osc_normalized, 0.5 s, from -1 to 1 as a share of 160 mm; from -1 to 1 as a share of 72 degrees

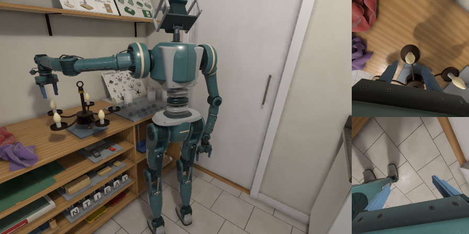R 83 -329 482, 0 0 -100, 0 -100 0, 110. L 409 661 1035, 1 -1 -100, 64 -77 1, 63. Base. Camera -946 521 1421, 80 -44 -41, -47 -88 5

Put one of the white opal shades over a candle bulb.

[0.000, 0.000, 0.000, 0.000, 0.000, 0.000, -1.00, 0.002, -0.001, 0.024, 0.000, 0.000, 0.000, -0.59, 0.000, 0.000, 0.000]
